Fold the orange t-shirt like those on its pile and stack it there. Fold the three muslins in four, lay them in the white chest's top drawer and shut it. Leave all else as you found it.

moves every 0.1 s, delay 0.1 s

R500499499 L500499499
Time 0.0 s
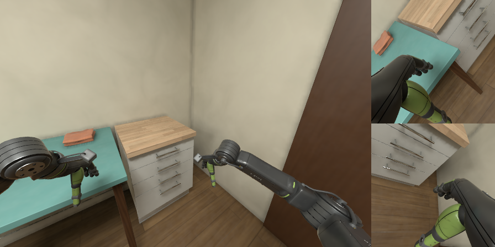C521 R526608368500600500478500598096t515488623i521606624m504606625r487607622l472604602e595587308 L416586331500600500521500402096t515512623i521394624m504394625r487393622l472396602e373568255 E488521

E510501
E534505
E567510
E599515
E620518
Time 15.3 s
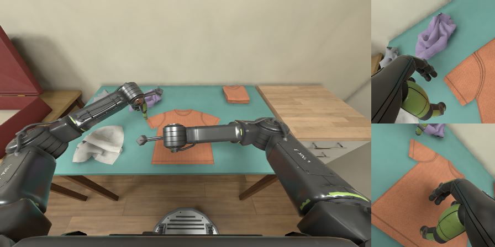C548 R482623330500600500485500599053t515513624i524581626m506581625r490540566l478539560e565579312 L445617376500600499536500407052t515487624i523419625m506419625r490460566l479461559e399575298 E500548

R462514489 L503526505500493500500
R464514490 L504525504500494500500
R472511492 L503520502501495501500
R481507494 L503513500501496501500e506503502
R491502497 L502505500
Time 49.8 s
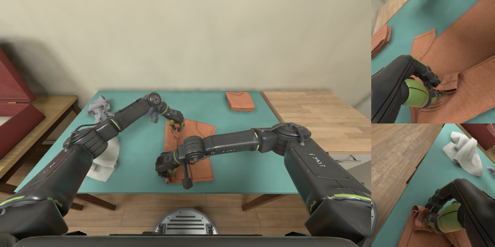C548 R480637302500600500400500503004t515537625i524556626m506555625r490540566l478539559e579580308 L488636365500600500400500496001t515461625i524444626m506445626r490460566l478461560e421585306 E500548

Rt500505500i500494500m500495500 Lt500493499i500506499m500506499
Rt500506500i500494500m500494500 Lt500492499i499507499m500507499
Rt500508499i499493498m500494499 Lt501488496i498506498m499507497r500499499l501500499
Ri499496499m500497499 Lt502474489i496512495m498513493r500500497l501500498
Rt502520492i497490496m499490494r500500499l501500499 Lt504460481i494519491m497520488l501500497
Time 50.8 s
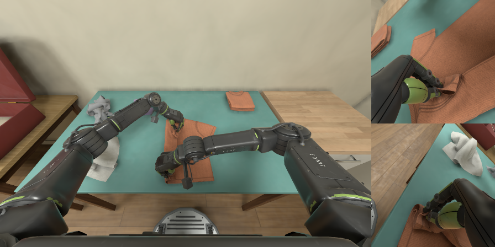C548 R480637302500600500400500503000t514541625i525549625m506551626r490540563l479539557e579580308 L488636365500600500400500496000t515459626i525450625m506448627r490460561l479460555e421585306 E500548

Ri493483492r500500497l500500498 Ll500500498
Rr500500497l500500498 Lr500499497l500499498
Rl500500498 Ll500499498
Rr500501498l500501498
Rr500501498l500501498 Lr500499499l500499498
hold
Rr499501499l500501499 Lr500499499l500499499
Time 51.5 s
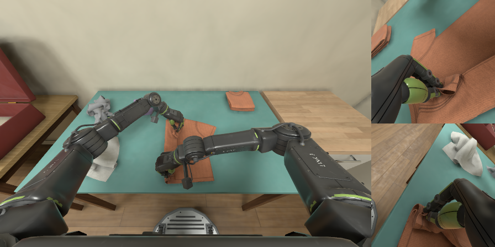C548 R480637302500600500400500503000t515541625i525549625m507551626r491541557l479540552e579580308 L487636365500600500400500496000t515459626i525450625m506448627r490459557l478459551e421585306 E500548

Lr500499499
Rr499501499l500501499 Lr500498499
Rr500502499
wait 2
R499497499e499494503 L499494499
R499494499501500501500e499491504 L497489498
R498490498501500502500e500491503 L495484498
R497489497500500503500e500489503 L494481498
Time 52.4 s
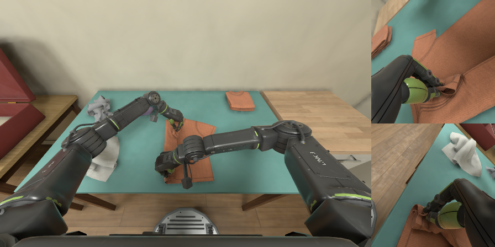C548 R479635302499600500400499503000t515541625i525549625m507551626r490543556l478542551e579578308 L487634365500600500400500496000t515459626i525450625m506448627r490457556l478458551e419584306 E500548

R497489498500500503500e500487504 L493480498
R497490498500500502500e499489504 L492482498
R496491497500500502500e498492503 L491484498
R495493498500500503500e498494502 L490485498
R495494498500500503500e499497501 L490486497
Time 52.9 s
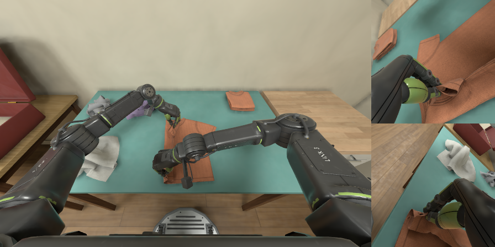C548 R477630301495600500400495503000t515541625i525549625m507551626r490543556l478542551e578573310 L482624364500600500400500496000t515459626i525450625m506448627r490457556l478458551e415581305 E500548

R496495498500500503500e499500500 L489488497499500501500
R496496498500500503500 L488488498499500502500
R495497498500500502500 L488489498500500502500
R494496498500500502500 L486489498500500503500
R494496497501500503500 L484490497500500503500
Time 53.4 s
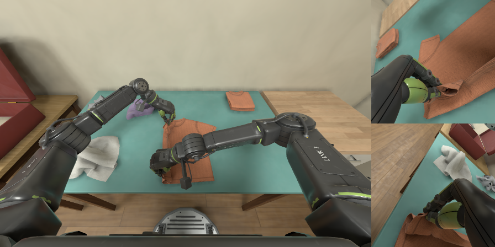C548 R474628301490599500401490503000t515541625i525549625m507550626r490543556l478542551e578572311 L476618364498600500400498496000t515459626i525450625m506448627r490457556l478458551e410578304 E500548

R494497497501500503500 L483490497500500504500
R493498497500500503500e495497502 L483491497499500505500
R493498498500500503500e494494503 L483493498499500505500
R493498499e495496503 L482494498500500505500
R495499498500500502500e496500501 L486496497500501504500
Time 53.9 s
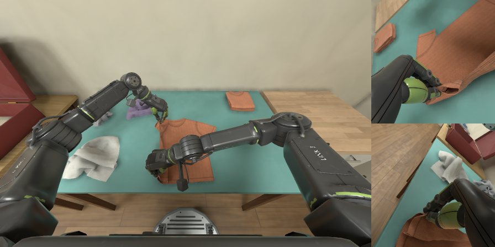C548 R470627300485599501401485503000t515541625i525549625m507550626r490543556l478542551e576572311 L466614363490600499401490496000t515459626i525450625m506448627r490457556l478458551e406574303 E500548

R496499498 L490496498500500503500
hold
hold
L501499498
hold
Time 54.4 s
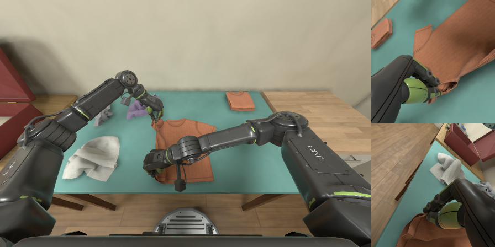C548 R468627300483599501402483503000t515541625i525549625m507550626r490543556l478542551e574573312 L461613362486599499401486496000t515459626i525450625m506448627r490457556l478458551e404572302 E500548

L501499499
hold
hold
hold
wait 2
R504499499500500502500e505498499 L506499499500501501500
